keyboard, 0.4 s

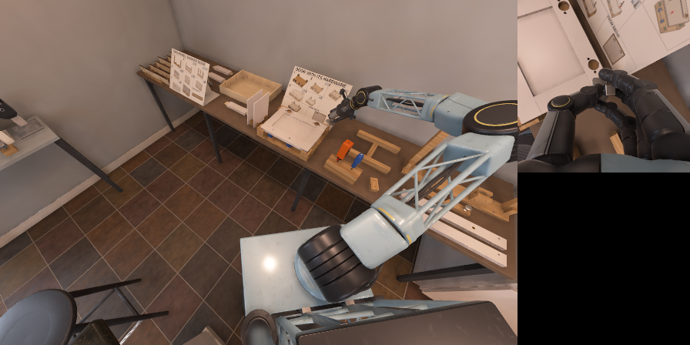R 452 723 898, -16 83 54, 91 -9 40, 9, tips 0 -10 174, 30 0 175, 0 22 179, -30 -8 171. Base. Head -8 56. Camera 922, 0 83 56, 100 0 0

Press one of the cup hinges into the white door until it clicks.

> a33 f23 w47 i2 q15 j2 x9
